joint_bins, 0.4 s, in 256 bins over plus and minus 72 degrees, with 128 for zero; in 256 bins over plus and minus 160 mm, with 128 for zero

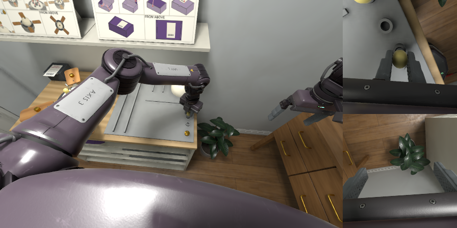R joints 146 61 -145 110 -79 21 129, 434 -359 1091, 0 0 -100, 0 100 0, 110. L joints 86 -4 -119 55 -64 12 -55, 545 -14 868, 0 0 -100, -47 -88 0, 22. Torso joints 798. Base. Head 10 57. Camera 126 10 1496, 53 10 -84, 18 -98 0

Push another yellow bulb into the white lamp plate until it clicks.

128 128 128 128 128 128 128 255 134 135 133 139 123 127 133 0 128 128 128 128 128 128
